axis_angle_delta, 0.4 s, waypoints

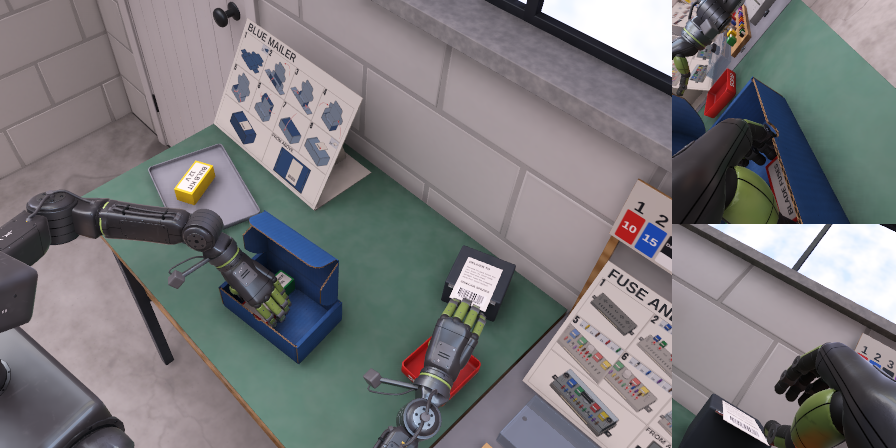R 652 -366 979, 87 16 -46, 45 8 89, 29, tips 15 25 124, 21 69 125, 4 69 125, -13 69 122, -27 71 109. L 476 -11 877, 17 -1 -99, 4 100 -1, 78, tips 15 0 125, 21 -93 125, 4 -93 125, -12 -94 122, -28 -96 107. Base. Camera 18 -572 2012, 50 39 -77, 61 -79 0

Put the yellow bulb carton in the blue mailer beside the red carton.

right position: 0.0 0.0 0.0; rotation: -0.94 -0.33 0.05 0.1; gripper: 2.9; thumb: 0.0 0.0 0.0; index: 0.0 0.0 0.0; middle: 0.0 0.0 0.0; little: 0.0 0.0 0.0
left position: -0.5 0.7 6.8; rotation: -0.68 -0.73 -0.05 0.1; gripper: 7.8; thumb: 0.0 -0.1 0.0; index: 0.0 0.1 0.0; middle: 0.0 0.0 0.0; ring: 0.0 0.0 0.0; little: 0.0 0.1 0.0
base: 0.0 0.0 0.0
